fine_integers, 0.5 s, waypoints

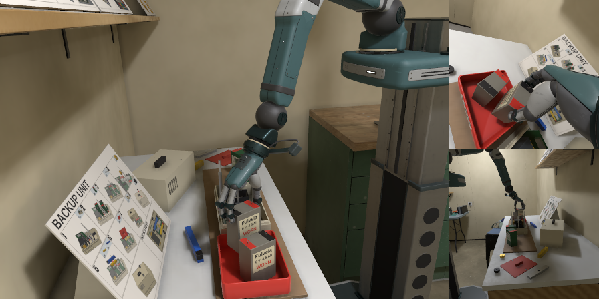R 586 277 149, -2 4 -100, 92 38 0, 64, tips 15 8 125, 21 86 125, 4 87 125. Camera 785 1007 587, -20 -92 -35, -97 23 -5
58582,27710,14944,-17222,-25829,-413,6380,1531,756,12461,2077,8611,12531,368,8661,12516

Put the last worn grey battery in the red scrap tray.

58600,27676,11174,-17213,-25834,-431,4883,1758,4079,11872,2023,6383,12249,479,7345,12313
